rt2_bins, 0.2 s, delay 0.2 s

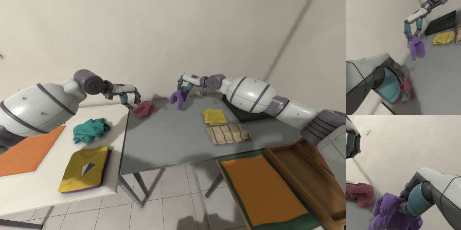R 901 -188 1018, 44 37 -82, 64 51 58, 4, tips 19 39 153, 30 62 155, 11 66 157. L 788 116 1007, 13 -12 -98, -70 69 -18, 25, tips 22 -35 153, 30 -81 154, 6 -80 154. Base. Head -10 42. Camera 213 -15 1415, 73 -13 -67, -17 -98 0

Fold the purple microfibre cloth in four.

0 152 117 127 129 126 104 255 128 128 128 128 128 128 128 128 128 128 128 128 128 128 128 203 128 128 128 128 128 128 128 128 128 128 128 128 128 128
